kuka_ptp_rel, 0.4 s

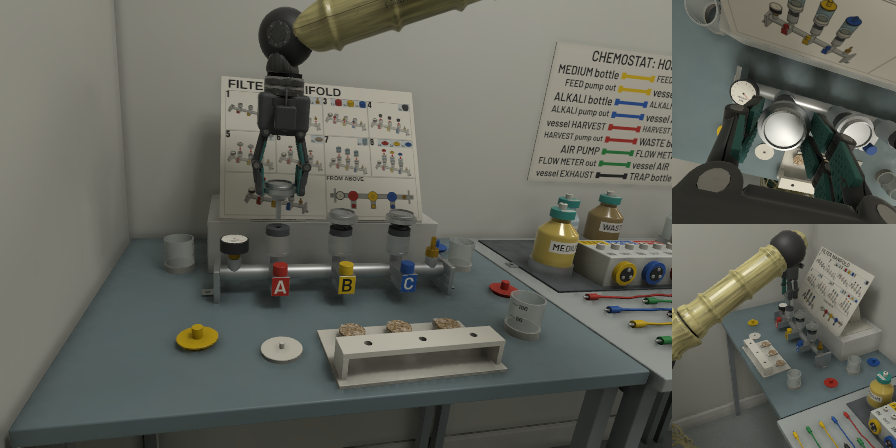R joints 118 15 51 78 125 69 -113, 869 -22 206, 0 0 -100, -35 -94 0, 56. Torso joints 615. Camera 215 298 362, 79 -54 -29, -54 -84 8

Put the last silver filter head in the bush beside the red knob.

PTP_REL {A1 -0.25, A2 0.00, A3 -0.07, A4 0.19, A5 -0.21, A6 -0.33, A7 0.18}
GRIP(50.9)
